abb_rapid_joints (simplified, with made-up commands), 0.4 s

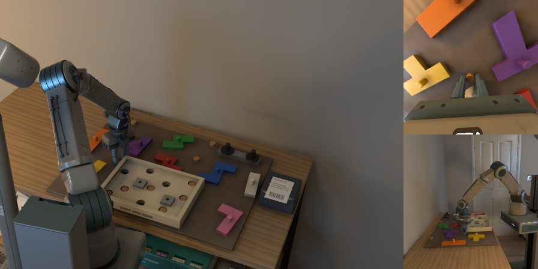R joints -37 49 -38 103 43 43 -75, 567 90 33, 0 0 -100, 78 -63 0, 22. Torso joints 539. Base. Camera -980 -472 1363, 79 14 -59, 21 -98 6
MoveAbsJ [-37.4,49.3,-37.6,103.1,43.2,42.7,-74.9], v10, fine, tool0;
g_MoveTo 22.4;
Set_torso [538.9];
Set_base [0.0,0.0,0.0];

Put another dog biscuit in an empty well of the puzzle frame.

MoveAbsJ [-39.1,48.2,-40.1,103.2,43.2,44.8,-74.9], v40, fine, tool0;
g_MoveTo 18.4;
